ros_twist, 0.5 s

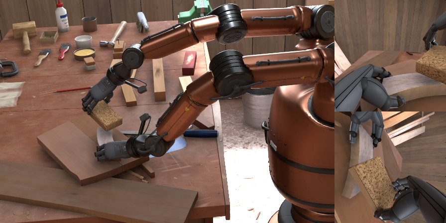R 743 -37 152, 33 -43 -84, 75 66 -5, 56, tips 13 7 105, 18 75 106, 3 75 105, -11 68 102. L 704 97 69, 35 -73 -59, -93 -36 -11, 44, tips 13 -9 105, 18 -66 106, 3 -65 105, -10 -64 102. Camera 461 1541 985, 3 -88 -48, -100 -1 -6

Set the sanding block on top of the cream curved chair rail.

right_twist: {linear: {x: 0.013, y: 0.039, z: 0.001}, angular: {x: 0.01, y: 0.00, z: -0.07}}
right_gripper: {position: 0.041}
right_thumb: {thumb_x: 0.000, thumb_y: 0.000, thumb_z: 0.000}
right_index: {index_x: 0.000, index_y: 0.000, index_z: 0.000}
right_middle: {middle_x: 0.000, middle_y: 0.000, middle_z: 0.000}
right_ring: {ring_x: 0.000, ring_y: -0.002, ring_z: 0.000}
left_twist: {linear: {x: 0.000, y: 0.001, z: 0.000}, angular: {x: 0.00, y: 0.00, z: 0.00}}
left_gripper: {position: 0.029}
left_thumb: {thumb_x: 0.000, thumb_y: 0.000, thumb_z: 0.000}
left_index: {index_x: 0.000, index_y: 0.000, index_z: 0.000}
left_middle: {middle_x: 0.000, middle_y: 0.000, middle_z: 0.000}
left_ring: {ring_x: 0.000, ring_y: 0.000, ring_z: 0.000}
